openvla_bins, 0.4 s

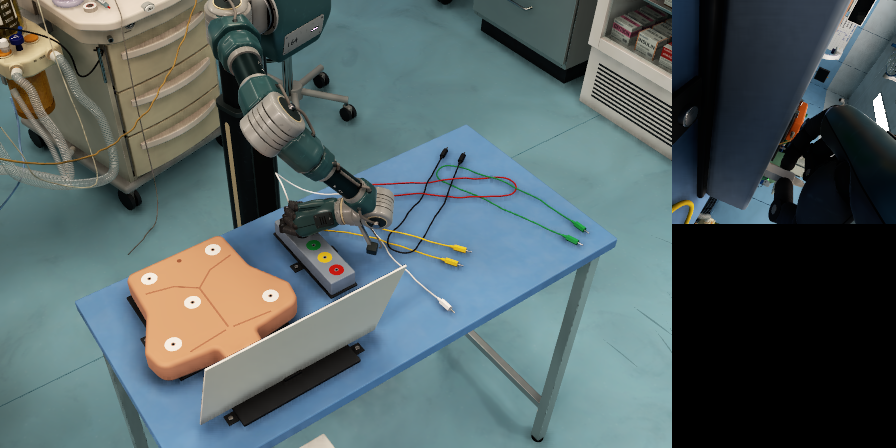R -108 -21 1869, -62 -25 74, -75 46 -47, 1, tips 16 35 106, 19 57 107, 6 45 62, -10 44 56, -22 42 51. Base. Camera 1340, -1 -72 -69

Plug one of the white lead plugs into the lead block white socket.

131 128 129 128 128 128 0 128 128 128 128 128 128 128 128 128 128 128 128 128 128 128 128 128 128
